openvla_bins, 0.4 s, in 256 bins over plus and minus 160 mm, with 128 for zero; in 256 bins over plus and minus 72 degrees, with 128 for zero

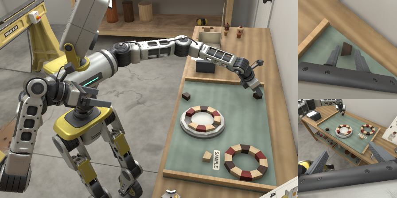R -162 -5 920, 81 15 56, 49 35 -80, 110. L 543 -41 1372, 60 53 59, 22 60 -77, 40. Base. Camera 925, -7 -78 -63

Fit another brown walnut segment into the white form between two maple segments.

128 128 128 128 128 128 255 135 137 137 128 129 129 92 128 128 128
